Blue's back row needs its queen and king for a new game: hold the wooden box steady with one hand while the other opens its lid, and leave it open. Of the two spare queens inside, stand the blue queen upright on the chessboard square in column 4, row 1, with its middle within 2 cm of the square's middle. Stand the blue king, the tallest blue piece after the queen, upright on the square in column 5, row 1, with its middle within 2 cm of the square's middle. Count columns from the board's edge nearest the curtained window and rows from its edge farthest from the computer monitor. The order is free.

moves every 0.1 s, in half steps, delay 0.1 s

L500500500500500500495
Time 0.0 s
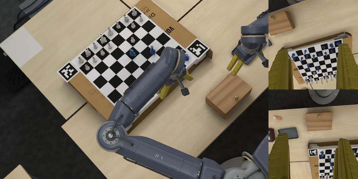C567 R566886433500600500416500446110e640835477 L491879408500600500416500446110e436828342

R499506503498502501500 L507506503
R500516504494506501492 L516516504500498500481
R500534512486510504500 L536532509
R500552519480516505486 L557550513500496500466
R500564523475520505500 L570562516500496500500
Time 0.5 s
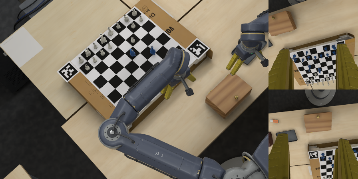C567 R566890435499600495414496449110e643840477 L495882409500600500417500445105e437830345

R501568525473520505480 L573568517500496500467
R500568523471522506500 L575568516500494500500
R501570525470522504483 L578568516502494499479e536560564
R501570525472520503500 L576568518502496499500e539562561
R498568524471520501493 L576568518502496499479e545560559
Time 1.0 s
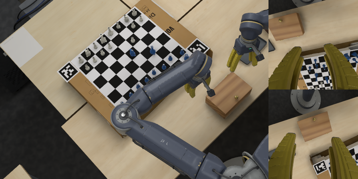C567 R566910442491594467406481473084e655860475 L517902414500600500420500440050e446844362

R501570525471520501500 L576568518500494500500
R501570525471520499494 L576570518500494500489
R500570523470520497500 L574570519502496499500
R498568524470520497497 L573570517502496499500
R500568523470518497500 L575570516502496499500
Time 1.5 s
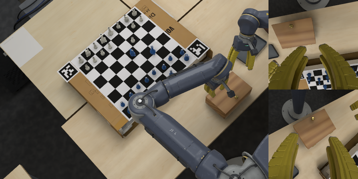C567 R566929449483581444403478497072e661875470 L537921419500600500423499437031e460859378

R500570523470516497500 L573572517502494499500e559566537
R499570522469516495500 L569570517e560566530
R499570522470516492500 L565570515502496499500
R499570522470516492500 L551558511502496499500
R500570519469514491500 L535542507
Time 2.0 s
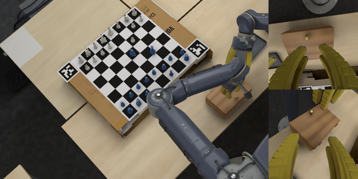C567 R565948455477562425403485517071e657888467 L556940423500600500426500433031e476875388

R500570516469512491500 L518522503
R497566514472510491500 L505508501
R498554508477508493500 L500500500500498500500
R498538504483506494500
R499522503 L500500500
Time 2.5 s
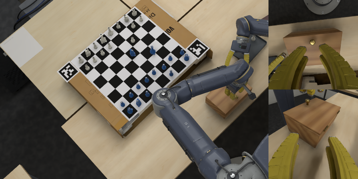C567 R565965459473542414404498529071e642899463 L560945423500600500426500432031e481879390

hold
hold
R500500500500500500497
R500502496 L500502500
R498506489 L500506500
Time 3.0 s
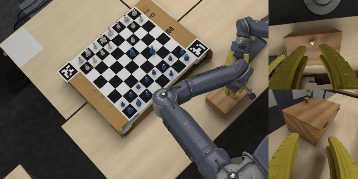C567 R565967459472540413405500530071e639901462 L560945424500600500426500432031e481879390

R496512481500500500495 L498512501
R496514477500500500493 L498516501
R496512477 L498518501499502498500
R497510479 L500516500
R498506485 L500512500
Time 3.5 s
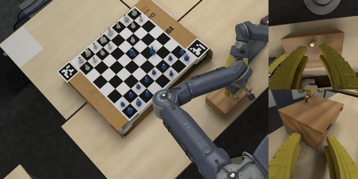C567 R564970454473541413405500530063e640903460 L559948424500600499426500433031e481881389

R499500491 L500508500
hold
hold
R500500500
R500500500500500500483
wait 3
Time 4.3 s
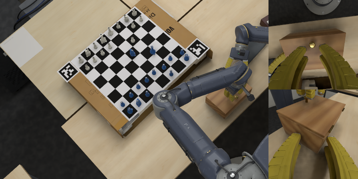C567 R564970452473540413405500530063e642904460 L560950424500600500426500433031e481882389

hold
hold
hold
hold
hold
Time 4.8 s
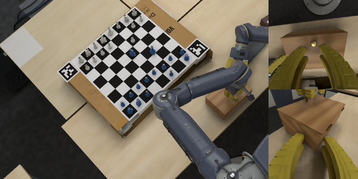C567 R564970452473541413405500530048e641904460 L560950424500600500426500433031e481882389

hold
L498504497
L499508494501502502500
L499514494
L500518496502502499500
L500520496e499520491
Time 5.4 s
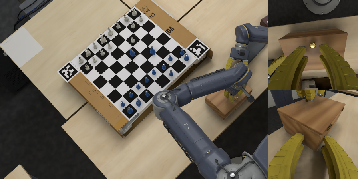C567 R564970452473540413405500530048e641904460 L559951423500600500425500434031e481883388

L499518498e503518493
L500514500e503510498
L500510500e503506498
Le503504501
hold
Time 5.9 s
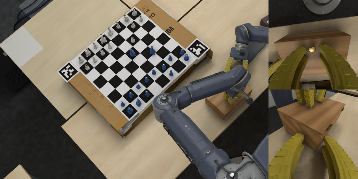C567 R564970452473540413405500530047e641904460 L559956422500600500425501434031e481886387

L500504500500500500490
L500504500500500500490
L500502500500500500490
hold
L500502500500500500483
L500502500
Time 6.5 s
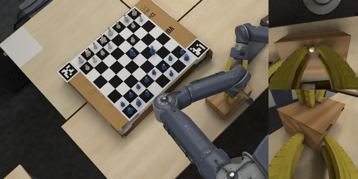C567 R564970452473540413405500530047e641904460 L559956422500600500425500434023e481886387

hold
hold
hold
hold
hold
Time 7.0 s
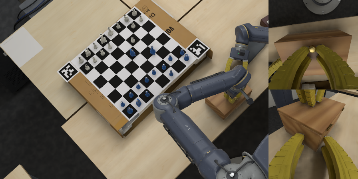C567 R564970452473540413405500530047e641904460 L559956422500600500425500434013e481886387

hold
L498492501496500498500
R499500498 L498484504494500494500
L495476508493500492500
L492470510490500492500
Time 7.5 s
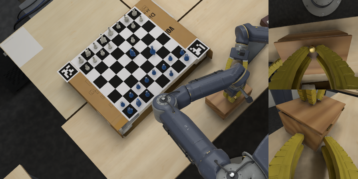C567 R564970452473541413405500530047e642904460 L559954423503600497425500434013e480886386

L489464513489500490500
L487464517488500488500
L484464519488500488500
L483466522488500488500
R501500497 L481470523488500488500
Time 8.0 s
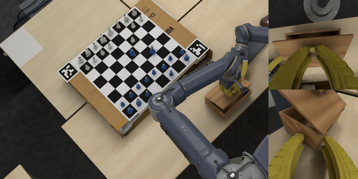C567 R564970452472540413405500530047e642904460 L556945426512598487425500434013e477881386

L480472526488500488500
L477476528488500491500e498490504
L476478531489500490500
R501500497 L476482531488500488500
L475486532488500488500
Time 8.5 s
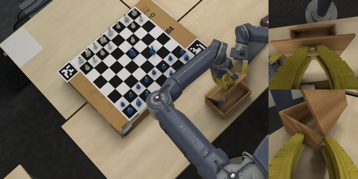C567 R564970452472541413405500530047e642904460 L550937433523594473425500434013e476878387

R501500497 L473490533489500490500
L473492533489498490500
R501500497 L473496533488498488500
R501500497 L473498533488500488500
L473502533488500488500
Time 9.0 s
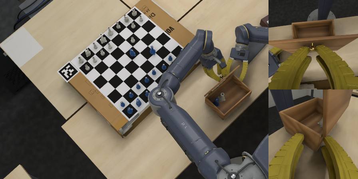C567 R564970451473541413405500530047e642904460 L542935442533587462425500434012e478874390

R501502497 L474506530487500489500
L474508527488500491500
R502500499 L479508524491500493500
L485506518494500494500
L488504512495500496500
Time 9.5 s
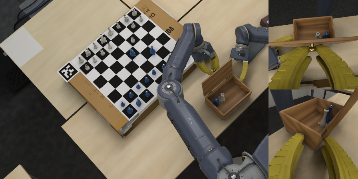C567 R564970451473541413405500530047e642904459 L536937449541579454425500434012e487872396

hold
L498498504
hold
hold
R500500500500500500510 L499500498500500500517
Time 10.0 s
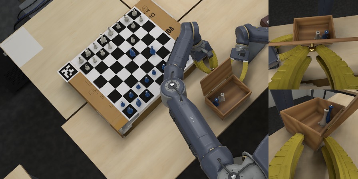C567 R564970451472540413405500530047e643904459 L535938450542577452425500434012e490872397

hold
L500500500
hold
hold
hold
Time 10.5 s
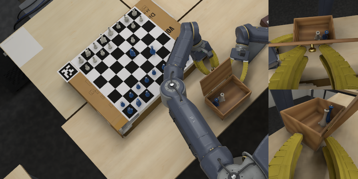C567 R564970451472540413405500530058e643904459 L535938450542577452425500434031e490872397

L500500500
R506498510 L496496505
R511494522 L490490511501498502500
R510482540502504499500 L488478514502492503500
R501466553503508498493 L488464514503486505500
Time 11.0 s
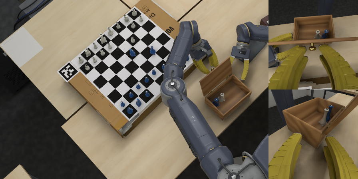C567 R566969454472541413405500530058e642904460 L534936452542578453426500433031e490871398

R477452556506514494500 L492450507505478509500
R451442550508520493489 L499440498506472510497e438490467
R430438542509524492500 L500438493506468510500
R418440535509526492484 L503438493507466508500
R410444528508528493500 L505438490507466508500
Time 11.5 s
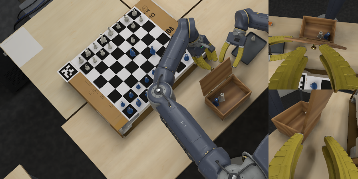C567 R554955468461548422411503546045e642896464 L533922452544584468444498417030e478867392

R406446526508528493494 L504440484506466506497
R405450524506528494500 L507446477506466506500
R402452524506528494494 L510456471505466504500
R400454520507528496500 L514474461507466503500
R399456519507530496495 L514496454505466501497e466546451
